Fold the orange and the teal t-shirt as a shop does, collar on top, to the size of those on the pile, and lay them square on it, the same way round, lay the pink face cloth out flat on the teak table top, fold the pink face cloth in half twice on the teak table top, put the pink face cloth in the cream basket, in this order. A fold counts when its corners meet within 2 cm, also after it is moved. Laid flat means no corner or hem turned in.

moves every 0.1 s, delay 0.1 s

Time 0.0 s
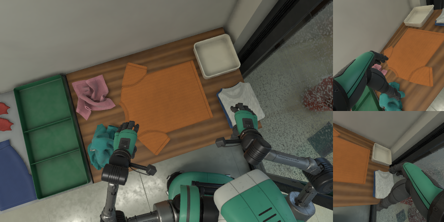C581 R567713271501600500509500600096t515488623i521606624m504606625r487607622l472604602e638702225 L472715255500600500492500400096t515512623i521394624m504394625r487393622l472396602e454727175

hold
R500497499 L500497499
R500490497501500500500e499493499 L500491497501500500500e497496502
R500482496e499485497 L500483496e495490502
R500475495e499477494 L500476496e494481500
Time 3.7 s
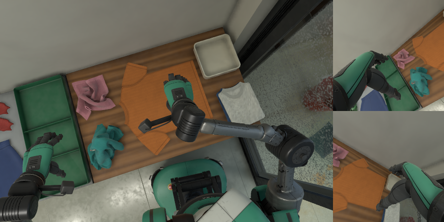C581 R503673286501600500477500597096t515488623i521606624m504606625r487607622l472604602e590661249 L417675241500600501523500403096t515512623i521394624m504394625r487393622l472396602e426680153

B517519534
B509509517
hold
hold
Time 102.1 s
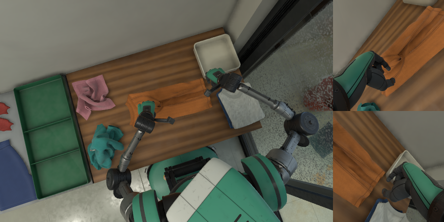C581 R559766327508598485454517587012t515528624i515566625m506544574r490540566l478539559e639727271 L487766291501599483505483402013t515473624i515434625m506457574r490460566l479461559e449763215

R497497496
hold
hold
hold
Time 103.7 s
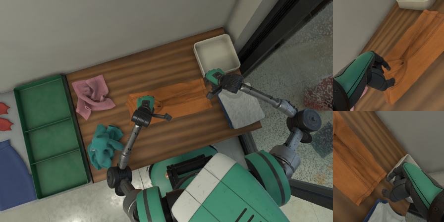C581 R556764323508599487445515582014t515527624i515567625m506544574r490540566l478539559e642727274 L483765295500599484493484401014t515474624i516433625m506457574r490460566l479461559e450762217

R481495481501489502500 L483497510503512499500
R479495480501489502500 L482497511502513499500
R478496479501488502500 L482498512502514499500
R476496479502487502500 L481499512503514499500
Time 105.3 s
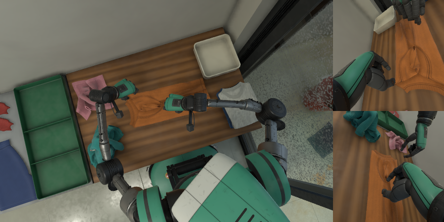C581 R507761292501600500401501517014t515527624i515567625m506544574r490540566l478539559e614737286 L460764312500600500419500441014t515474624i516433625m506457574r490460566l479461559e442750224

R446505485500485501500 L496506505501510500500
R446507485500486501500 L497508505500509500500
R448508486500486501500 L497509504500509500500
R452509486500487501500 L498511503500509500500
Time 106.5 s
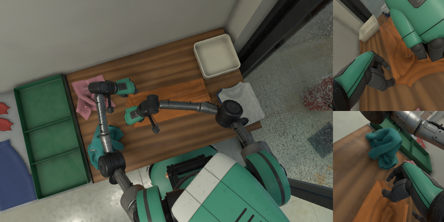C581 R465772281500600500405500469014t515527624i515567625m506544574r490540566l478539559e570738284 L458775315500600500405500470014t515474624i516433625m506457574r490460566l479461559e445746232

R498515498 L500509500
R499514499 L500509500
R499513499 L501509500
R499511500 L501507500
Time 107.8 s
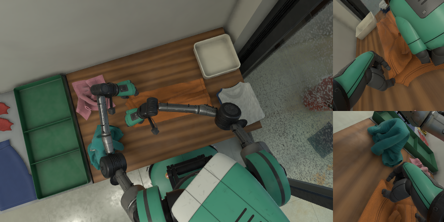C581 R464782280500600500405500470014t515527624i515567625m506544574r490540566l478539559e570742282 L458783315500600500405500470014t515474624i516433625m506457574r490460566l479461559e446749231

R500509499 L500510499
R500508499 L500508500
R500506499 L500507500
R500503500
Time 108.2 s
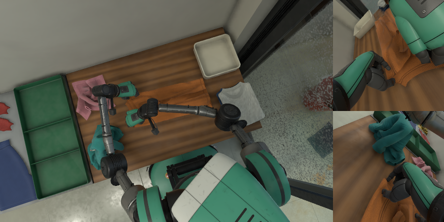C581 R464786280500600500405500470014t515527624i515567625m506544574r490540566l478539559e570743281 L458786315500600500405500470014t515474624i516433625m506457574r490460566l479461559e446750230

Li499500500
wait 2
Li499499501
R500503500t500504500i500496500 Lt500495500i500503500
R498503500 L497503499i500504500
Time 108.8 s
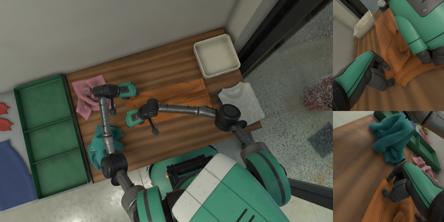C581 R464786280500600500405500470014t515526624i515567625m506544574r490540566l478539559e569743281 L458787315500600500405500470013t515474624i515434625m506457574r490460566l479461559e446750230

R497503500i500495500 L496503499t500495500i501505500
R496503500t500505500i500495500 L495503499t500496500
R496503499i500495500 L495503499t500496500i501505500
R496503499t501505500i501495500 L494503498t500496500i500506500
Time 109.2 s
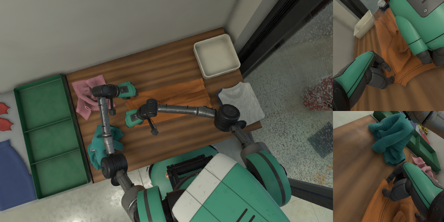C581 R463786280500600500405500470009t514528624i515561626m506544574r490540566l478539559e568743281 L457787315500600500405500470006t515467624i516437626m506457574r490460566l479461559e446750230

R496503499t501506500i501495500 L494503498t500496500i500506500
R496503499t501501500i501495500 L495503498t500496500i501507500
R496504499i500495500 L495504499t500496500i501507500
R497504500i500495500 L495504499t500495500i501508499
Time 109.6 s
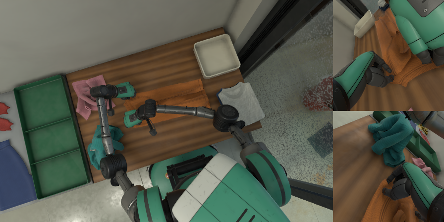C581 R462786279500600500405500470005t514530625i516555626m506544574r490540566l478539559e567743280 L456787314500600500405500470000t515463625i516442627m506457574r490460566l479461559e446749230

R498504500i501494499 Lt500495500i501504499
Ri501494498 L497504499t499495500
Rt501506499i501497499 Lt499494500
Rt501512497i501494498m500500499r500500498l501500499 Lt500494499i500502499
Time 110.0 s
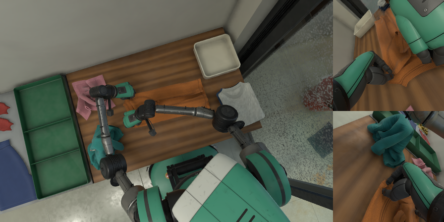C581 R461786279500600500405500470003t515528625i517548624m506544574r490540566l478539559e566743280 L455787314500600500405500470000t515458625i516444626m506457574r490460566l479461559e445749230

Rt502517495i502490496m500500497r500500497l501500497 Lt500496499i500506499
R499503500t502515495i502489495 Lt501491497i502513496m500500499r500499499l500499499
Rt502516496i502488495m500500497r500500497l501500497 Lt501487495i503518494m500500497r500500497l501500497
Rm500500497r500500497 Lt502485494i503519493l501500497
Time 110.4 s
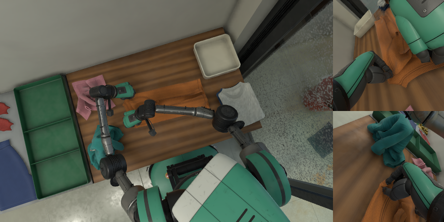C581 R461786279500600500405500470000t516533624i519548624m506544571r490540563l479539557e566743280 L455787314500600500405500470000t515455625i516446626m506457573r490460565l479461559e445749230

Rt501515496m500500497l500500498 Lm500500497r500500497l501500497
Rt501517495i501486494m500500497r500500497l500500498 Lm500500497r500500497l500500497
Rm500500497l500500498 L499502500l500500498
Rm500500497r500501497l500501498 L499498499500500499500t502493497i502510496m500500499r499500500l501500500
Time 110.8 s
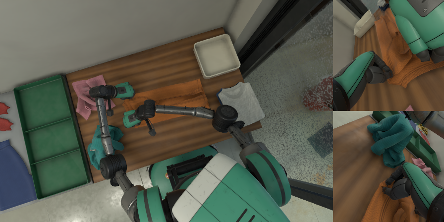C581 R461786279500600500405500470000t515533624i518547624m506544567r490540560l479539554e566743280 L455787314500600500405500470000t514455624i516446626m506457569r491460561l479461555e445749230

Rt502518495m500500497l500501498 L498493499500500498500t501508500i500496499m500500503r500500502l500500502
Rm500500497r500501498 L498488500501500497500t501518500i498483501m500500505l499499504
Rm500501498r500501498l500501499 L498486500501500496500t501517500i499485500m500500505r500500502l500500503
L499490500501500496500i499490500m500500502r500500502l500500503
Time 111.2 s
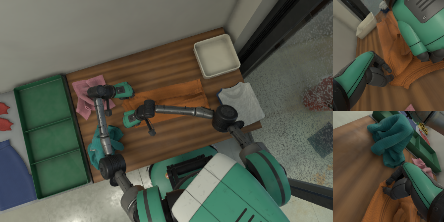C581 R461786279500600500405500470000t515533625i517548624m506544564r490541557l479540552e566743280 L455783314503600501405503470004t515466625i516437626m506457573r490460563l478461557e445749230

Ri503485493r500501499l500501499 L498494500501500497500m500500501r500500502
Rr499502499 L498497500501500498500t500502500r500500502
L497498500501500498500
L497499499500500498500
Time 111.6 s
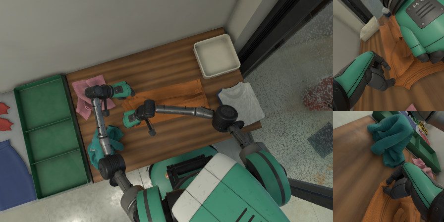C581 R461786279500600500405500470000t515534625i517549625m506545563r490543556l478542551e566743280 L454781314507600502405507470015t515474624i515432626m506457574r490460565l478461559e444749229

L497499499500500498500
L497499500
L497500500501500499500
hold
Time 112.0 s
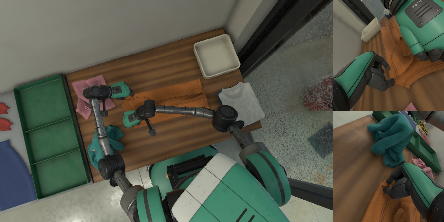C581 R461786279500600500405500470000t515535624i517549625m506545563r490543556l478542551e566743280 L453781314509600503405510470015t515475625i515432626m506457574r490460566l478461559e444748229

hold
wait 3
L500501501
hold
hold
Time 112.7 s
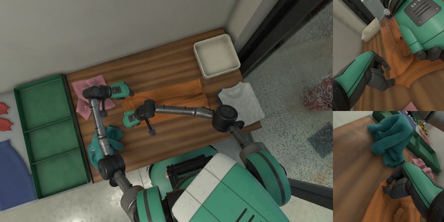C581 R461786279500600500405500470000t515535624i517549625m506545563r490543556l478542551e566743280 L453781314510599503405510470015t515475625i515432626m506457574r490460566l478461559e444748229

hold
L500502500
L500505500
L500509500
L501511500
L501511500
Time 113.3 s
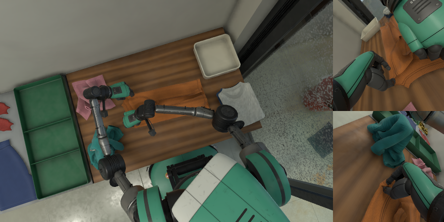C581 R461786279500600500405500470000t515535624i517549625m506545563r490543556l478542551e566743280 L453783314510599503405510470015t515475625i515432626m506457574r490460566l478461559e444749229

L501511500
L501509500
L501508500
hold
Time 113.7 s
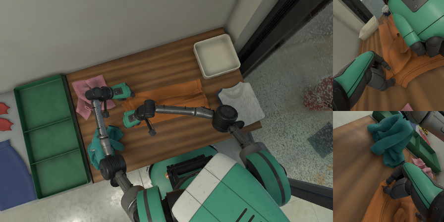C581 R461786279500600500405500470000t514535624i517549625m506545563r490543556l478542551e566743280 L454787314510599503405510470015t515475624i515432626m506457574r490460566l478461559e445750229

hold
L499505500t500497500i500504500
L497505500t500495500i500506500
L496505499i500507500
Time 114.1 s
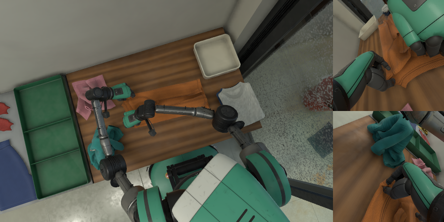C581 R461786279500600500405500470000t514535624i517549625m506545563r490543556l478542551e566743280 L453787314509600504405510470015t515474624i515433626m506457574r490460566l478461559e445750229

L497505499t500496500i500507499
L497504499t500497500i501508499
L496504499t500497500i501508499
L495504499t500497500
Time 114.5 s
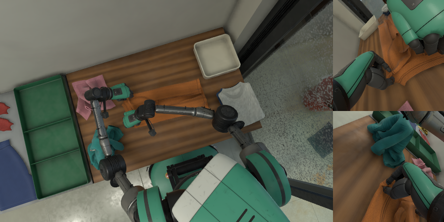C581 R461786279500600500405500470000t514535624i517549625m506545563r490543556l478542551e566743280 L452787314509599504405510470006t515469624i515439626m506457574r490460566l478461559e445750229

L495504499t500497501i501507500
L496504499t500497500i500502499
L496504499t500496500
Lt500495500
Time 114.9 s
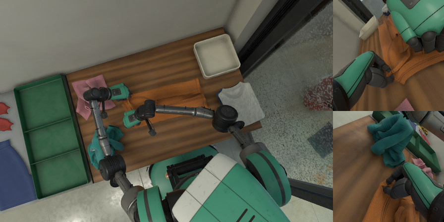C581 R461786279500600500405500470000t514535624i517549625m506545563r490543556l478542551e566743280 L451787313510599504405511470001t515465625i516442627m506457574r490460566l478461559e445749229

hold
Lt499495500i500502500
L499504499t499494500
Lt500493499
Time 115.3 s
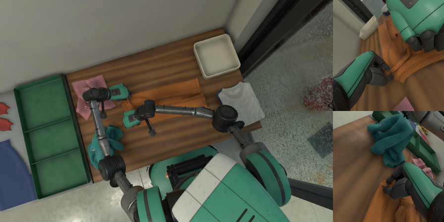C581 R461786279500600500405500470000t514535624i517549625m506545563r490543556l478542551e566743280 L451787313510599504405511470000t515461625i516441626m506457574r490460566l478461559e444749229

Lt500493499
Lt501495499i501506499
Lt501492497i502512497m500500498r500499499l500500499
L500504500499500500500t502486494i503517494m500500497r500500497l501500497
